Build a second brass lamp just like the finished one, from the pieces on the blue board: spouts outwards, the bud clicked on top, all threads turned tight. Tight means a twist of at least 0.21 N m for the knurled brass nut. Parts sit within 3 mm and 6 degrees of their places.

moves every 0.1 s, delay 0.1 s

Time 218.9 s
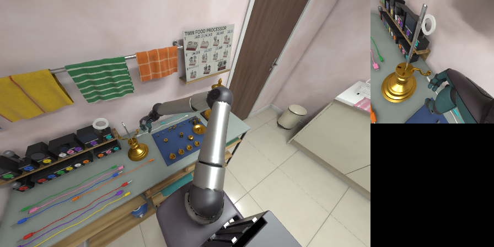C547 R431664388493599488414500551025t515527624i524566625m506567626r490540566l478540559e530571350

R551528546499526501500
R550529547499526501500
R549529547500525501500
R548530547500525501500
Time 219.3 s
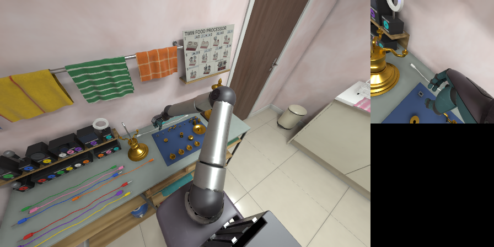C547 R447673402489599489431500573025t515527624i524566625m506567626r490540566l478540559e532570349

R546530545500524501500
R543530542500522501500
R534528533500518500500
R524525523500512500500
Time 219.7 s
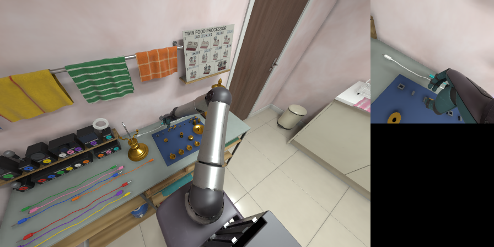C547 R460683416485598491451500587025t515527624i524566625m506567626r490540566l478540559e529572351

R513517512500507500500
hold
hold
hold
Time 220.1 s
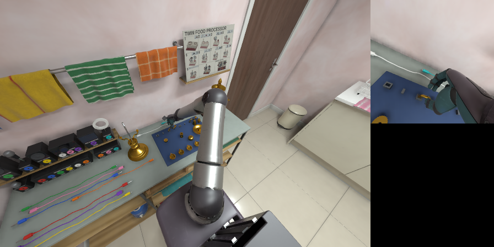C547 R464688421484598492459500591025t515527624i524566625m506567626r490540566l478540559e526575353

hold
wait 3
R499500498
hold
hold
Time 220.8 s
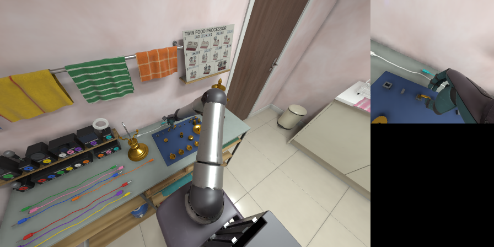C547 R464688421484598492459500591025t515527624i524566625m506567626r490540566l478540559e525575353

R500499499
hold
hold
R501507499501498500500t500503499i500498499m500498499
R501515498501495500500t501508498i500496499m500496498r500500498l501500499
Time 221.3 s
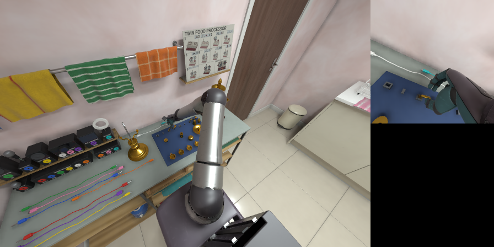C547 R464689421484598492459500591024t515527624i524566625m506567626r490540566l478540559e525574353

R501520498500494500500t500503500i500499500m500498500r501500500l501500500
R501518498t500507498i500497499m500496499r500500498l501500498
R501512499500497500500t501512496i499494498m500494498r500500497l500500497
R500506499t500496501i500502501m500502501r500500501l500500501
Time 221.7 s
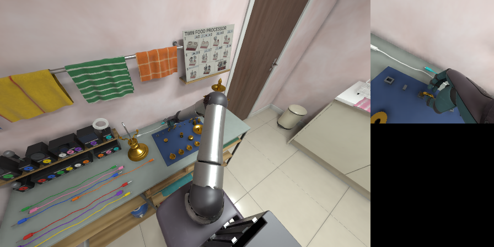C547 R464695420485598492454500589010t516536622i523561624m506561624r490540564l479540558e528581355

Rl500500502
Rt499488504r500500502l500500502
Rt499495501r500500501
Rt500499500
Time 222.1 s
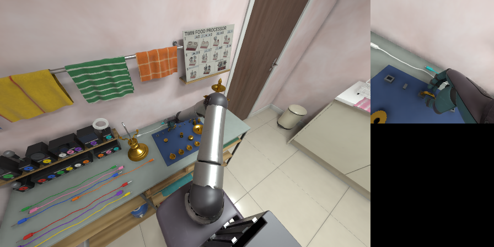C547 R464695421485599492453500588022t515528625i524565626m506565626r490540566l479539559e529581356

Rt500508500i500494500m500494500
Rt500506500
Rt500505500i500493500m500494500
Rt500505500i500493500m500494500
Rt500505500i500494500m500494500
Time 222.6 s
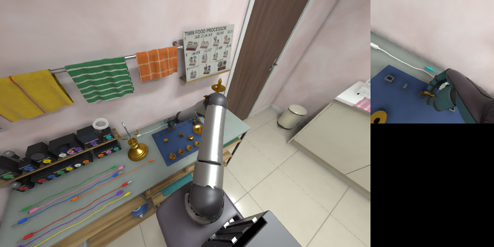C547 R464695421485599492453500588011t515533625i524560626m506560626r490540566l479539559e529581356

Rt500505500i500493500m500494500
Rt500503499i500497499m500498499
Rt501508497i499496498m500497498r500501498l500500499
Rt501511496i498496497m500496497r500500497l501500497
